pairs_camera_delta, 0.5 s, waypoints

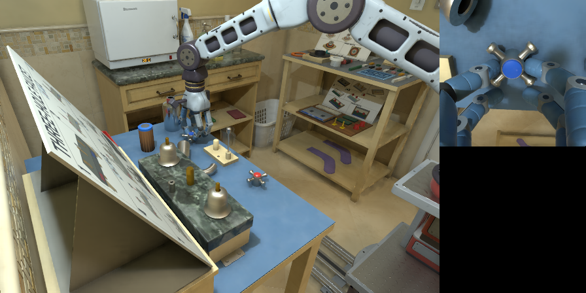R -78 -46 914, -2 85 52, -66 -41 63, 23, tips 18 -19 147, 18 20 147, -18 19 147, -18 -19 147. Base. Camera 467, 3 -85 -52

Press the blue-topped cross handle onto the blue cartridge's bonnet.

grip=-18 thumb thumb_x=+0 thumb_y=+17 thumb_z=-7 index index_x=+0 index_y=-24 index_z=-10 middle middle_x=+0 middle_y=-24 middle_z=-10 ring ring_x=+0 ring_y=+24 ring_z=-10 | base forward=+0 left=+0 turn_left=+0.0
